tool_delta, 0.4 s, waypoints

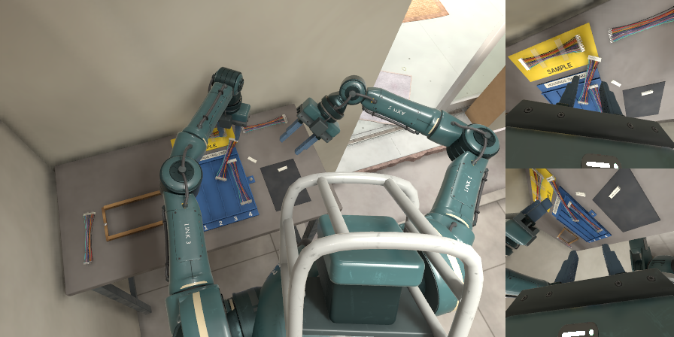R 108 845 516, -66 69 -30, 75 55 -37, 46. L -64 933 603, -4 99 -11, 97 1 -24, 38. Base. Camera 1812, 1 89 46, 100 -1 0

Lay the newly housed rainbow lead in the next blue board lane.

R500500500 L506504560500502500500 B500500500
